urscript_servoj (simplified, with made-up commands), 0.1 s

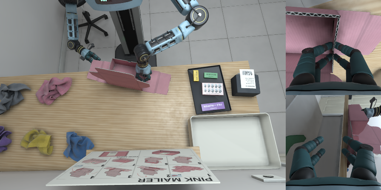R joints -42 17 10 94 121 -62 -125, 275 -204 753, 61 78 -17, 10 14 99, 46, tips 18 -31 131, 19 31 131, -19 31 131, -19 -31 131. L joints 65 43 -86 110 58 -78 -33, 452 123 851, 21 -4 -98, 22 98 1, 0, tips 18 5 129, 19 -7 126, -19 -7 131, -19 5 129. Torso joints 712. Base. Camera 830 186 1793, -27 -7 -96, 3 100 -9
right: servoj([-0.7380, 0.2900, 0.1803, 1.6333, 2.1199, -1.0862, -2.1812])
right: rq_move(150)
right: set_thumb([0.018, -0.031, 0.131])
right: set_index([0.019, 0.031, 0.131])
right: set_middle([-0.019, 0.031, 0.131])
right: set_ring([-0.019, -0.031, 0.131])
left: servoj([1.1316, 0.7493, -1.5024, 1.9278, 1.0061, -1.3547, -0.5763])
left: rq_move(255)
left: set_thumb([0.018, 0.005, 0.129])
left: set_index([0.019, -0.007, 0.126])
left: set_middle([-0.019, -0.007, 0.131])
left: set_ring([-0.019, 0.005, 0.129])
set_torso([0.712])
set_base([0.000, 0.000, 0.0000])

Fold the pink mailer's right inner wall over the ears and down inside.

right: servoj([-0.8211, 0.3228, 0.2048, 1.7986, 2.1210, -1.0332, -2.0929])
left: servoj([1.1240, 0.7480, -1.5085, 1.9193, 1.0025, -1.3456, -0.5806])
left: set_thumb([0.019, -0.022, 0.110])
left: set_index([0.019, 0.025, 0.101])
left: set_middle([-0.018, 0.035, 0.092])
left: set_ring([-0.018, -0.034, 0.095])
set_torso([0.711])
set_base([0.000, 0.000, -0.0002])
